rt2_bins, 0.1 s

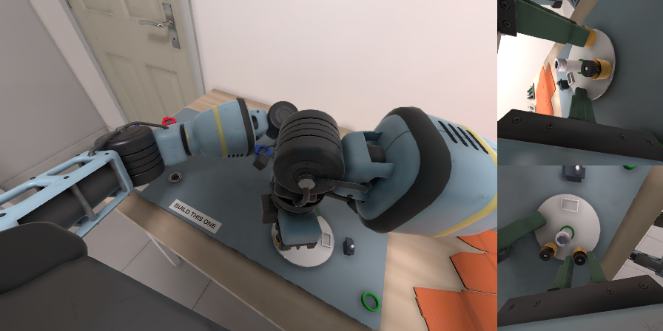R 389 31 54, -1 0 -100, -89 -45 1, 28. L 473 -15 33, -59 -58 -56, 40 39 -83, 0. Base. Head 22 47. Camera 217 30 413, 63 26 -73, 38 -93 0

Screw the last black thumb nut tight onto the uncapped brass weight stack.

0 128 128 128 128 128 128 177 128 128 128 128 128 128 254 128 128 128 128 128
